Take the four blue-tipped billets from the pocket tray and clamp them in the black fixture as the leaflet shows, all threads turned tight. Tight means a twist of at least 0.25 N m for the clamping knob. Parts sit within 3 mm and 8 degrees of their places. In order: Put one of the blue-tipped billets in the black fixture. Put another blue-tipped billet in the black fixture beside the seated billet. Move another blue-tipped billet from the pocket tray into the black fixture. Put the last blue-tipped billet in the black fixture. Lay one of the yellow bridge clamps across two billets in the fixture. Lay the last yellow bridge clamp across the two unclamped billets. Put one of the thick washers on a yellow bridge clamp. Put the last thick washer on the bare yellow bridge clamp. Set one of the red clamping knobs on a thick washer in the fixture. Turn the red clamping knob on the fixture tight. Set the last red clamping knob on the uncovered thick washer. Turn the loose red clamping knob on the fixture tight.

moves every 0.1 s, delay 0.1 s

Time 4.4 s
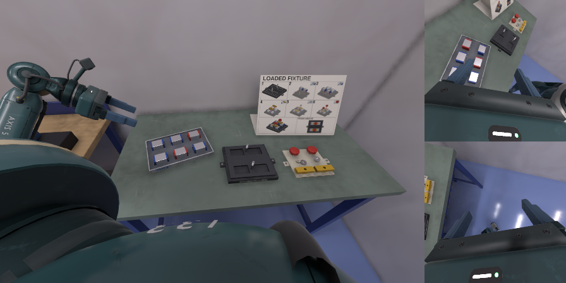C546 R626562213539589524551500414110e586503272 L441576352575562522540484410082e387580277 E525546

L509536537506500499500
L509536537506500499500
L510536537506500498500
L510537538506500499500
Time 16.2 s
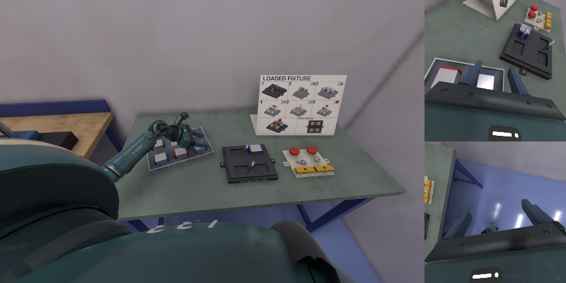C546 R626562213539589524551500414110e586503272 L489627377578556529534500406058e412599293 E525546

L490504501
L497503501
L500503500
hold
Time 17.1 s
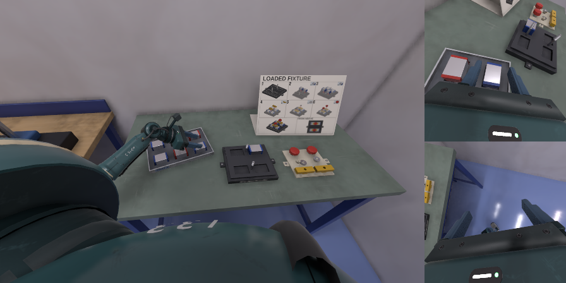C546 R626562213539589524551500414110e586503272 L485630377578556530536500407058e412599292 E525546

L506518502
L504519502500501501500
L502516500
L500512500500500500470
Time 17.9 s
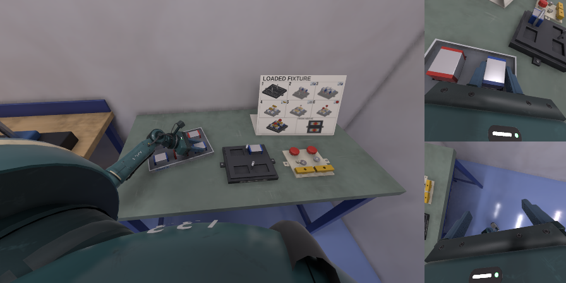C546 R626562213539589524551500414110e586503272 L487639378578556529535500406040e416601292 E525546

hold
L503491499
L509482498500502500500
L524478496500505500500
L539481492500507499500
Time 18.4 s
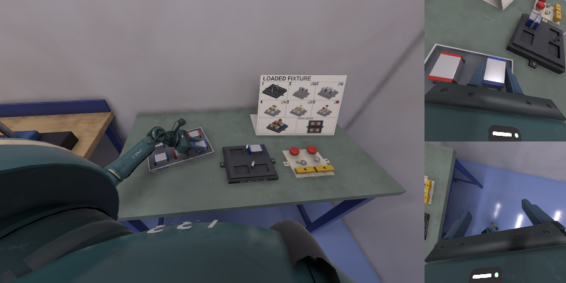C546 R626562213539589524551500414110e586503272 L492634376578556527532500405040e416600294 E525546

L548485490500508499500e522505514
L551489489500509500500e527505515
L552491488500510500500e530504516
L551493488500510500500
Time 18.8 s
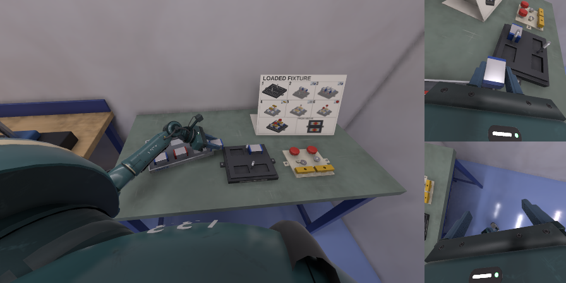C546 R626562213539589524551500414110e586503272 L512629372581556517520500402040e426602300 E525546

L547496489500509499500
L540499491500507499500
L527504494500505500500
L516507496
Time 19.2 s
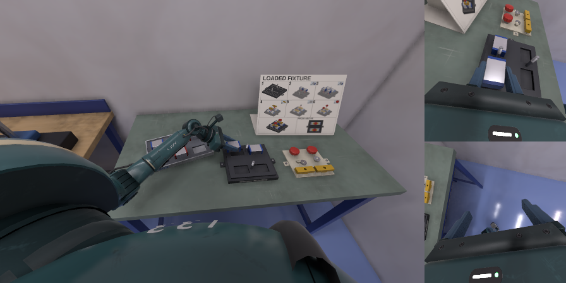C546 R626562213539589524551500414110e586503272 L529629368583556508509499400040e437602305 E525546

L507507498500501500500
L502505499
hold
hold
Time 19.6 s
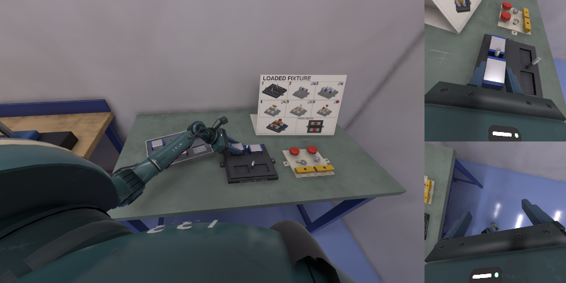C546 R626562213539589524551500414110e586503272 L531631368583556507508499400040e439602305 E525546

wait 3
L500501501
L502503501501500500500
L503504501
L502504500
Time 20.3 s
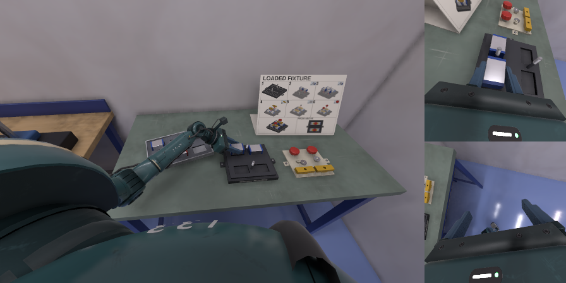C546 R626562213539589524551500414110e586503272 L531632368583556507508500400040e439602305 E525546

L500505500
L500505500
L500505500
L499507500
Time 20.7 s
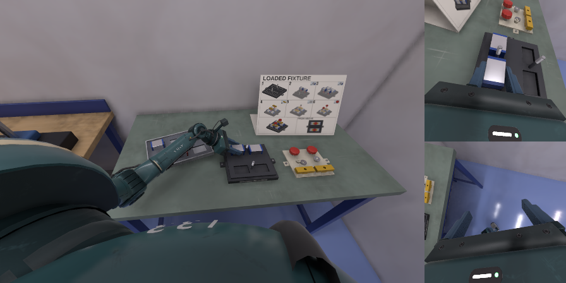C546 R626562213539589524551500414110e586503272 L531634368583556507509500400040e440603305 E525546

L499505500
hold
hold
hold
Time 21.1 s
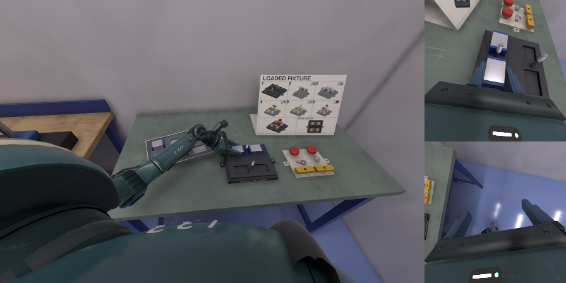C546 R626562213539589524551500414110e586503272 L531635368583556507508500400040e440603304 E525546

L500500500
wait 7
L500500500500500500514
hold
hold
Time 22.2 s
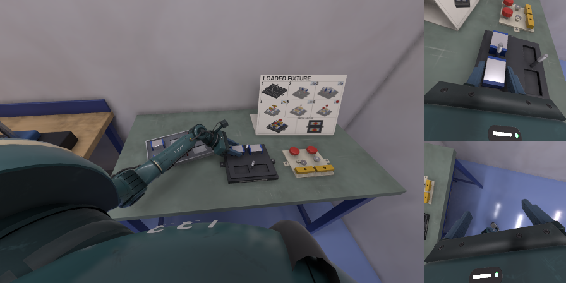C546 R626562213539589524551500414110e586503272 L531635368583556507508500400054e440603304 E525546

hold
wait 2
L498490500
L493480500
L479477498501498500500
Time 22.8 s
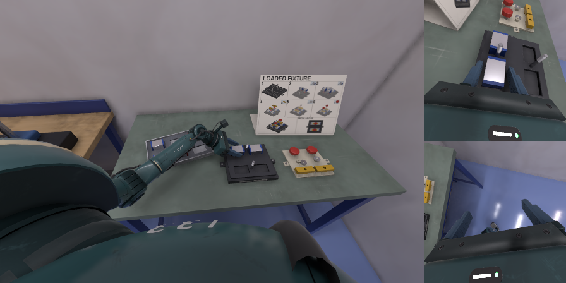C546 R626562213539589524551500414110e586503272 L531632368583556507509500400054e438602305 E525546

L464481496500497500504
L453489495500496500500
L449495495500495500500
L448501494500495500500e462496477
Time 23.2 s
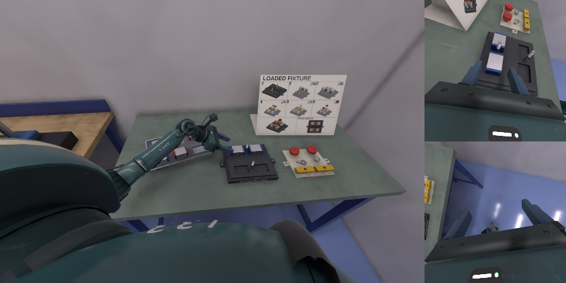C546 R626562213539589524551500414110e586503272 L515626367582556512514501401058e422600299 E525546

L447502495499495500500e464494477
L447502495499496500500e465492477
L447502495500496501500e466489477
L448502494500495501500e469488476
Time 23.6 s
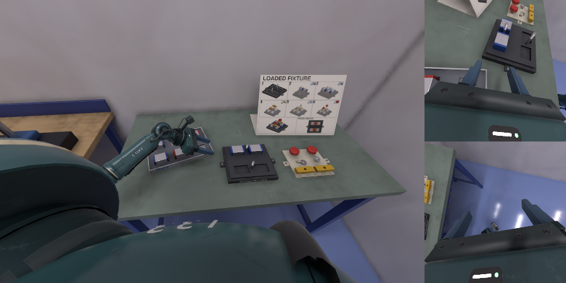C546 R626562213539589524551500414110e586503272 L493626365581556517521500402058e407597290 E525546

L448502495500495500500e472488475
L448502495500495500500e475488475
L447503495500495501500e479488476
L447503495500495501500e482489476
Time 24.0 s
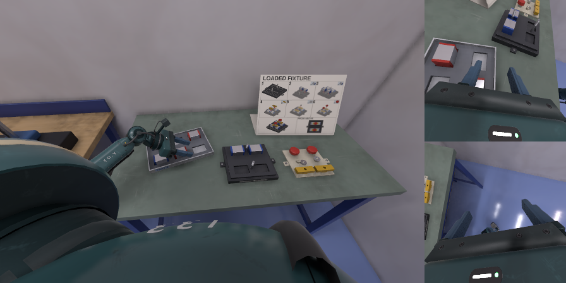C546 R626562213539589524551500414110e586503272 L471627362579557523528501404058e397592279 E525546

L448503495499495500500e485491477
L452502495499496500500e488493480
L457502496500496501500
L467503497500497501500
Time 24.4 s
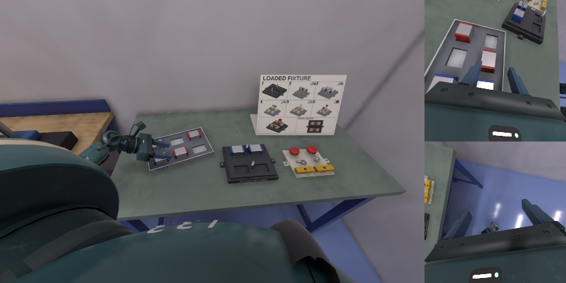C546 R626562213539589524551500414110e586503272 L450627360577557528534500406058e391588270 E525546

L479504498500498500500
L490504500
L497504500
hold
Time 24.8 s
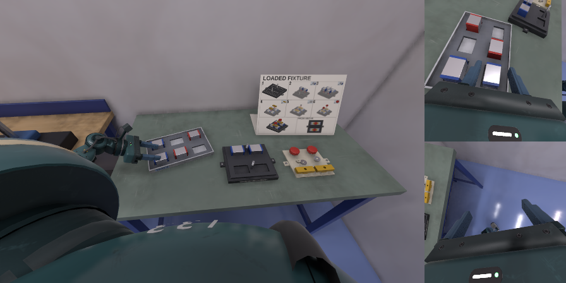C546 R626562213539589524551500414110e586503272 L442629359576557530537500407058e391588268 E525546

L500502500
hold
hold
hold
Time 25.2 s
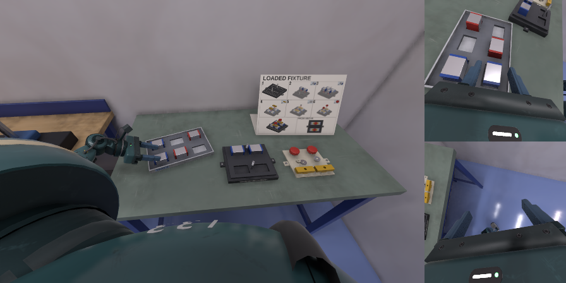C546 R626562213539589524551500414110e586503272 L442629359576557530537500407058e391588268 E525546

L504505501
L507511503499501501500
L506516503
L503518502
L502516500
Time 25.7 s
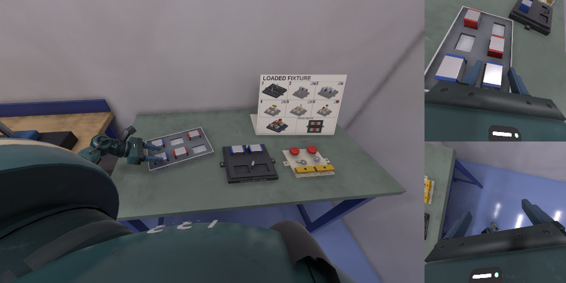C546 R626562213539589524551500414110e586503272 L444634360576558529536500407058e393590271 E525546

L501511500500500500470
L500507500
L499504500
hold
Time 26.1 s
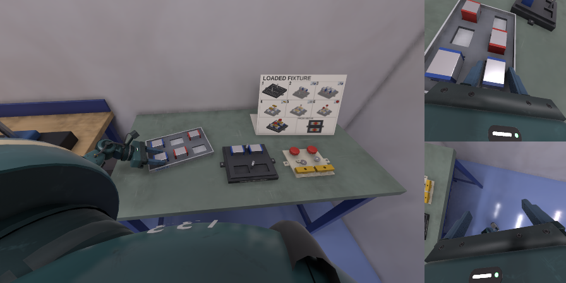C546 R626562213539589524551500414110e586503272 L445639360576558529535500406045e394592271 E525546

hold
hold
L502489500
L506477499
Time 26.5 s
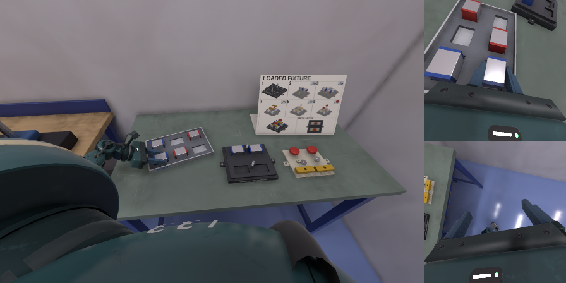C546 R626562213539589524551500414110e586503272 L445639360576558529536500407040e394591271 E525546

L519470497500501500500
L534473495500502499500
L545478494500504499500
L550483494501504499500e506503512
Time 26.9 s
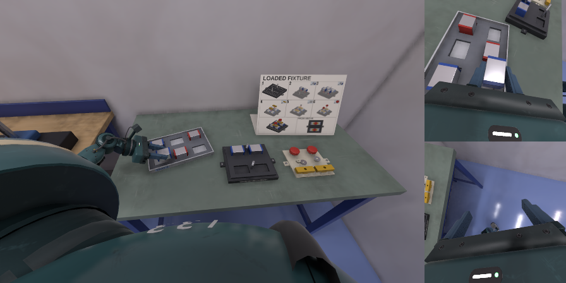C546 R626562213539589524551500414110e586503272 L454628359577558527534499406040e392588273 E525546

L552487494501504499500e509506514
L553489492500504499500e512508517
L553490492500504500500
L553490493500504500500
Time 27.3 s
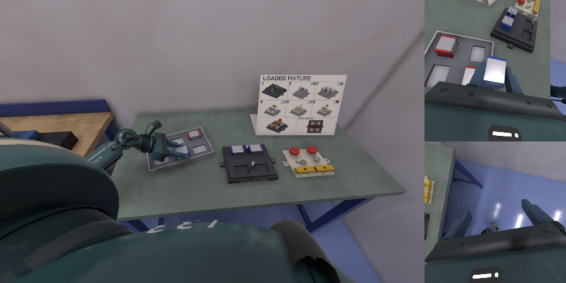C546 R626562213539589524551500414110e586503272 L476623356578558523528500404040e396591279 E525546

L553490493500504499500
L553490493500504499500
L553490493500504500500e531516520
L553490493500504500500
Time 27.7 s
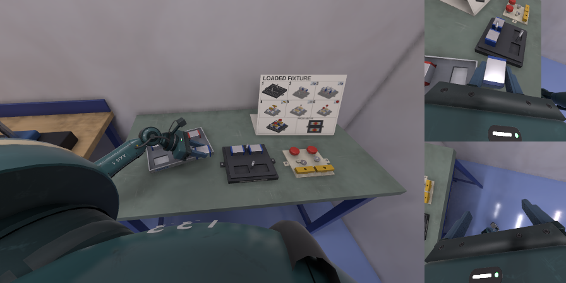C546 R626562213539589524551500414110e586503272 L498619354579558519523500403040e406596289 E525546

L553490493500504499500
L553490494500504499500
L553490493500504500500
L552490493500503500500
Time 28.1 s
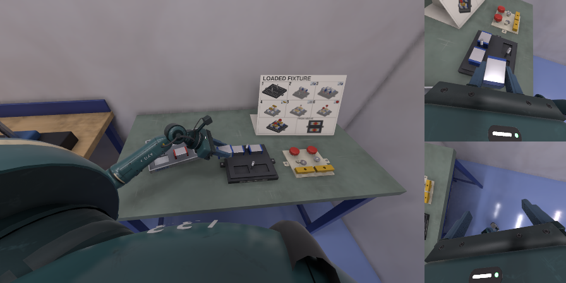C546 R626562213539589524551500414110e586503272 L521615351581558514517500402040e422602297 E525546

L552491493500503500500
L552494494500504499500e546506512
L551503494500504499500
L546515494500503500500
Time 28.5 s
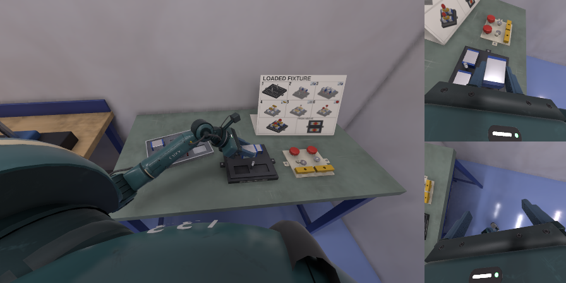C546 R626562213539589524551500414110e586503272 L543613348581557509512500401040e441604302 E525546

L534528496501502500500
L520536497
L508534499
L502526500
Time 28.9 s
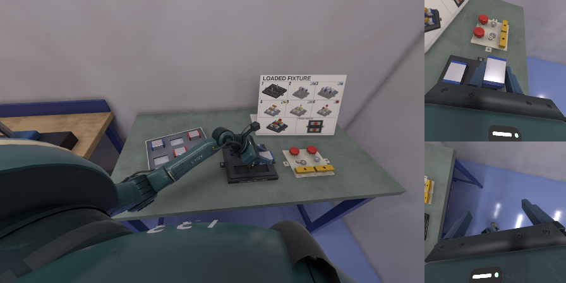C546 R626562213539589524551500414110e586503272 L555625346581558508509500400040e449606301 E525546

L500515500
L499508500
L499503500
L499502500
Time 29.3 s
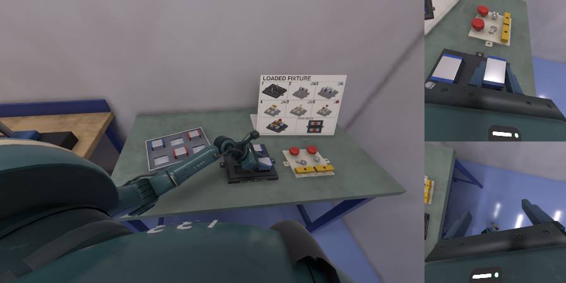C546 R626562213539589524551500414110e586503272 L556630347581557508509500400040e449606300 E525546

hold
hold
hold
L499500500
L498502500
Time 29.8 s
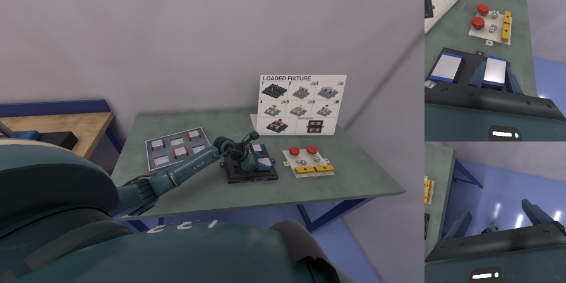C546 R626562213539589524551500414110e586503272 L556631346581558508509500400040e449606300 E525546

L497504499500501500500
L497505499
L498504499
L499505500
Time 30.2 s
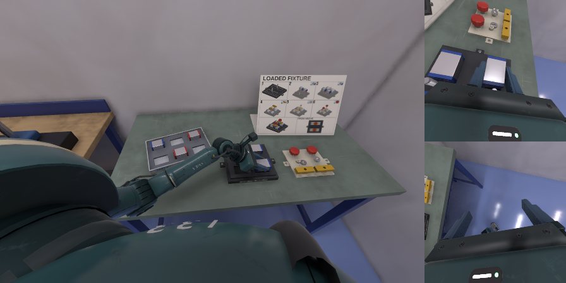C546 R626562213539589524551500414110e586503272 L554633346581558507508500400040e448607299 E525546

L499505500
L500505500
L499506500
L499506500
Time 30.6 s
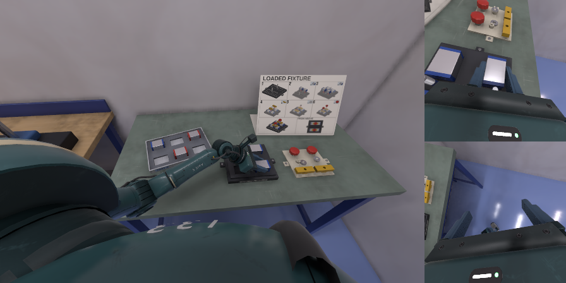C546 R626562213539589524551500414110e586503272 L554635346582558507508500400040e448607299 E525546

L499504500
hold
hold
L500500500500500500500
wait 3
